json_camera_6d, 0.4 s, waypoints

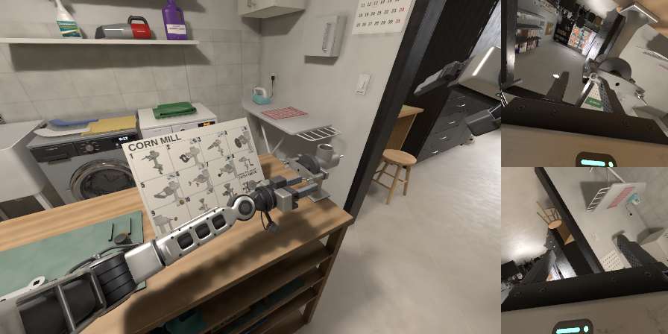R 396 -127 375, 21 -5 98, -86 -49 16, 110. L 160 49 558, 88 -25 40, -46 -28 84, 54. Base. Head 14 32. Camera 1354, 0 -85 -53
{"right": {"position": [0.396, -0.127, 0.375], "rotation": [-0.470, 0.870, 0.147, -0.857, -0.490, 0.159], "gripper": 0.110}, "left": {"position": [0.160, 0.049, 0.558], "rotation": [0.094, 0.927, 0.363, -0.463, -0.282, 0.840], "gripper": 0.054}, "base": [0.000, 0.000, 0.000], "head": [0.243, 0.558]}

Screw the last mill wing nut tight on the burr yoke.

{"right": {"position": [0.396, -0.127, 0.374], "rotation": [-0.470, 0.870, 0.148, -0.857, -0.490, 0.159], "gripper": 0.110}, "left": {"position": [0.152, 0.048, 0.574], "rotation": [0.100, 0.927, 0.362, -0.455, -0.281, 0.845], "gripper": 0.054}, "base": [0.000, 0.000, 0.000], "head": [0.241, 0.558]}
